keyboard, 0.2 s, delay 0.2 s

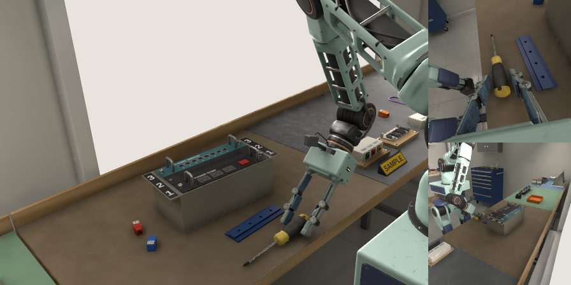R 150 611 823, -54 70 -46, -65 0 76, 46. Base. Camera 639, -3 44 90, 100 6 0

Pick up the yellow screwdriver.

> x46
